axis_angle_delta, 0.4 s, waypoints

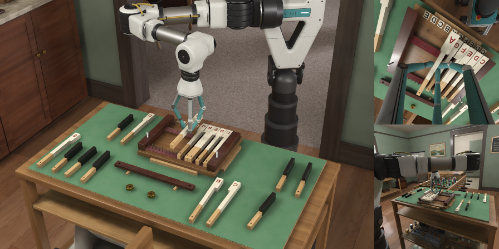R 360 -413 90, -3 -5 -100, 51 86 -6, 7, tips 0 -14 199, 5 6 197, -4 6 197. Base. Camera 1845 -456 1072, -84 2 -54, 4 100 -3

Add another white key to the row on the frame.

position: 0.0 0.0 -0.6; rotation: -0.62 0.34 -0.71 0.7; gripper: 0.0; thumb: 0.0 1.5 -0.5; index: -1.1 -1.0 -0.6; middle: 1.1 -1.0 -0.6
base: 0.0 0.0 0.0
